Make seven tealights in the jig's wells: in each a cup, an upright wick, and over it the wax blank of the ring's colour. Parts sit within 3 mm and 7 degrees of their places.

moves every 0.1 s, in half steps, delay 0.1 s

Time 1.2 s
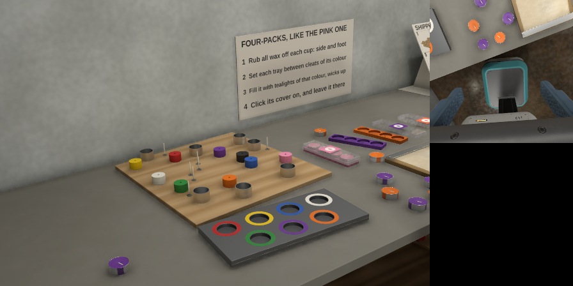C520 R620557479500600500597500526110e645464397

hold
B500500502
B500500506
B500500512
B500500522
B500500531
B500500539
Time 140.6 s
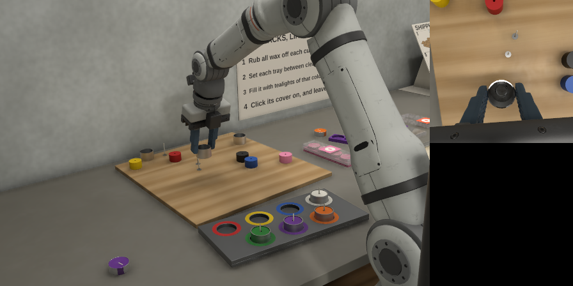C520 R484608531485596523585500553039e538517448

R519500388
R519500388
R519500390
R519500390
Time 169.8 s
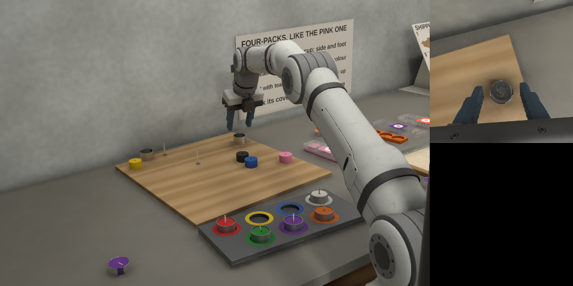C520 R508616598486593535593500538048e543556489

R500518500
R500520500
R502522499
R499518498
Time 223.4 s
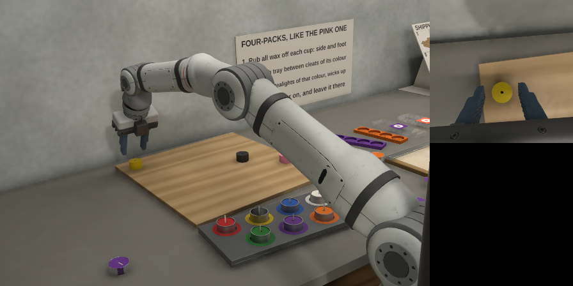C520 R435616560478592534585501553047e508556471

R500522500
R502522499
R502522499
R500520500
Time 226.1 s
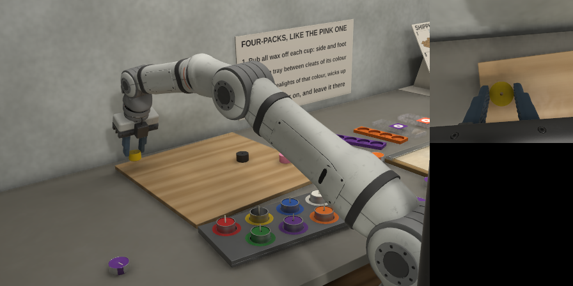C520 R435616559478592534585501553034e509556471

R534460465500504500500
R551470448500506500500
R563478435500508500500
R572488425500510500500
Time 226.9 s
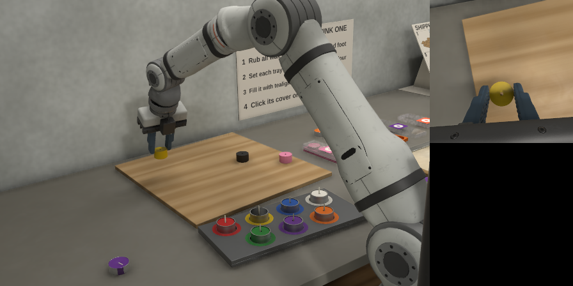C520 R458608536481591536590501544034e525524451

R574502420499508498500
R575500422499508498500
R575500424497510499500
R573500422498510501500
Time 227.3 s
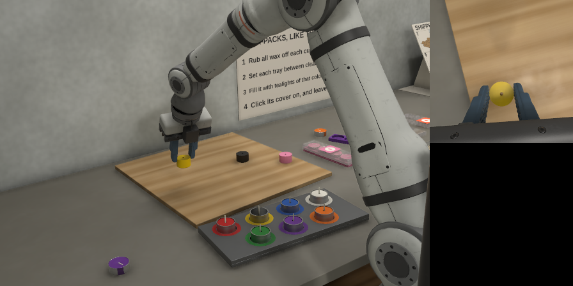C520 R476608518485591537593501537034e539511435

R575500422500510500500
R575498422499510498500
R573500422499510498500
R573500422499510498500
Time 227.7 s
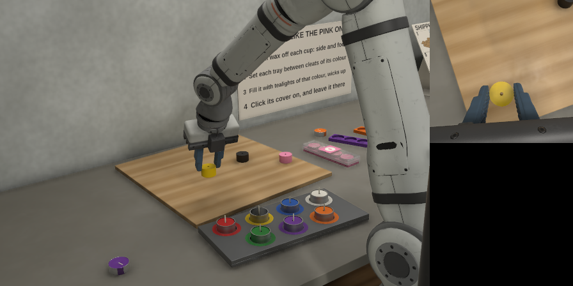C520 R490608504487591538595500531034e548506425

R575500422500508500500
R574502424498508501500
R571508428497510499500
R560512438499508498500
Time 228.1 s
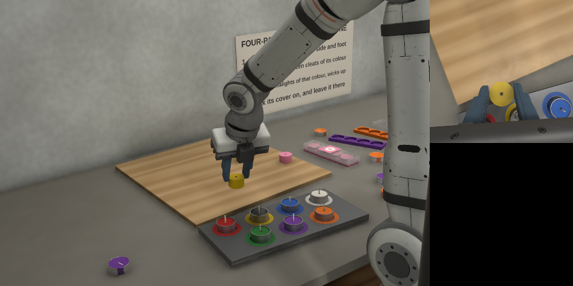C520 R505609488489591539597501525034e560502410

R547514450499506498500
R533514468
R519512482500502500500
R508510493500502500500
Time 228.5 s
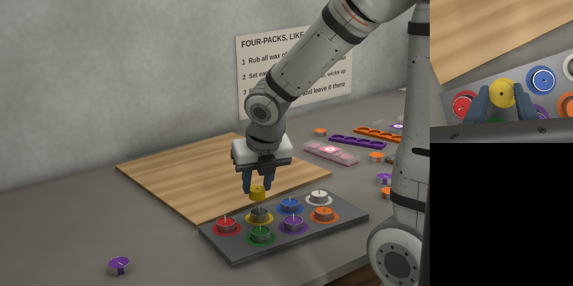C520 R514612479491592539598500522034e568501402

R501506497
R500504500
hold
hold
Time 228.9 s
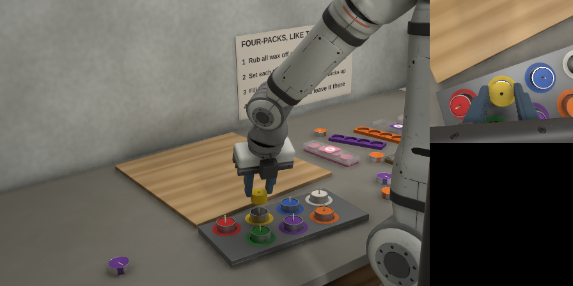C520 R515613478491591539598500521034e568501401

hold
R500506500
R500512500
R499516498
R497516499
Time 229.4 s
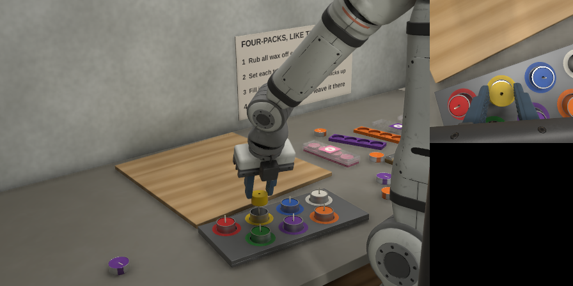C520 R515614478492592539598500521034e567501402

R497518499
R499518498
R500518500
R500518500
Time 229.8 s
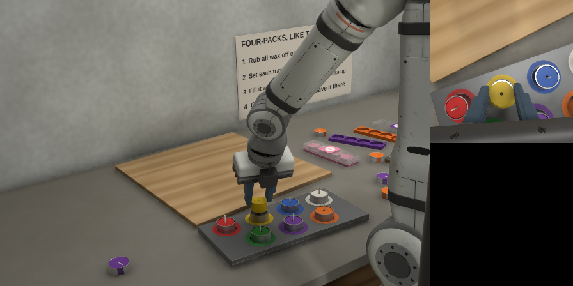C520 R514618478492591539598500521034e565501405

R500516500
R500512500
R500508500
R500506500
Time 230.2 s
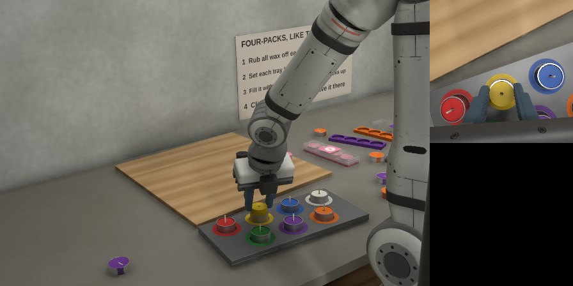C520 R514621478491591540598500521034e563501407

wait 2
R500500500
hold
R500500500500500500510
hold
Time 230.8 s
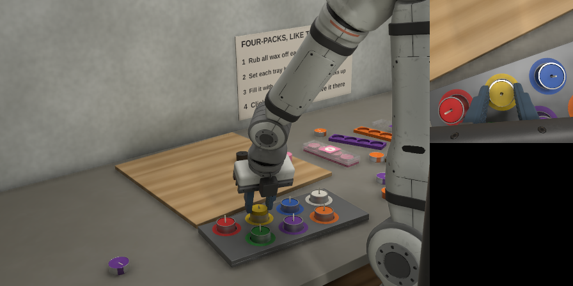C520 R514622478492591540598500521034e562501408

hold
hold
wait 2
R500492500500500500511
R500482500
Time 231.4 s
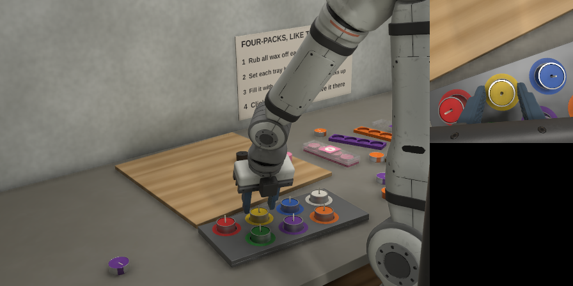C520 R514622478492591540598500521044e562501408

R502468499
R501456497
R503446490
R504440481
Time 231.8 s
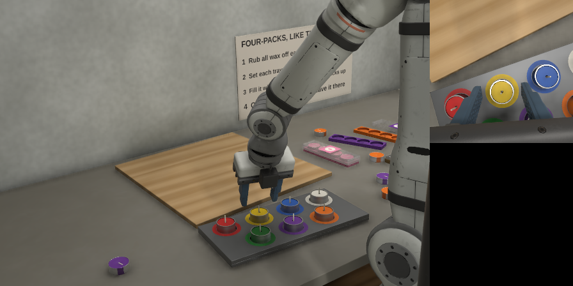C520 R514615477491591539598500521055e568501401

R506434470
R509434462
R511438457
R509444456
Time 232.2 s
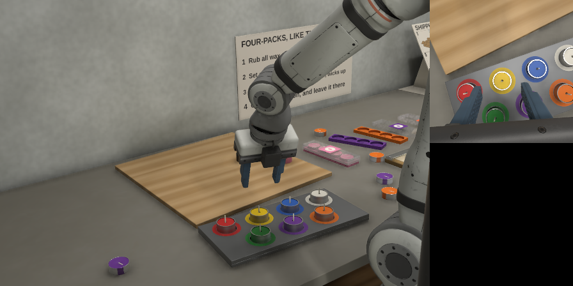C520 R516603472491591539598500521055e577502392

R507454458
R509464462
R506480472
R504492481
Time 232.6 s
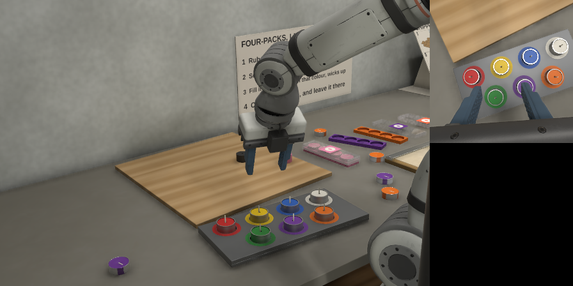C520 R518593463491591539598500521055e588505384

R501500491
hold
hold
hold
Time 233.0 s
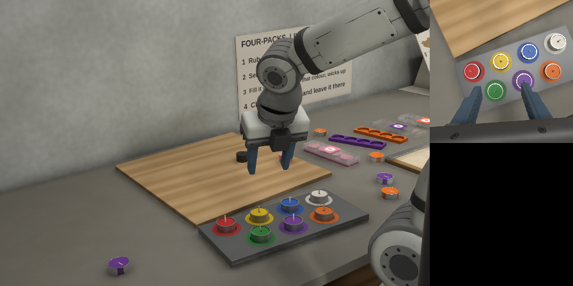C520 R518592461491592539598500521055e591506383

hold
hold
hold
hold
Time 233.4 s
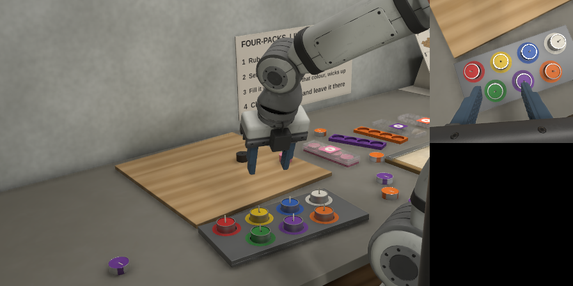C520 R518592461491592539598500521055e591506383

hold
hold
hold
hold
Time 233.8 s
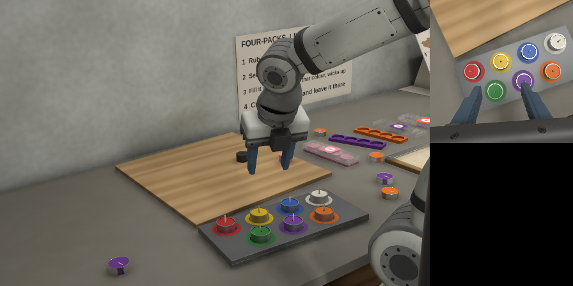C520 R518592461491592539598500521055e591506383

done
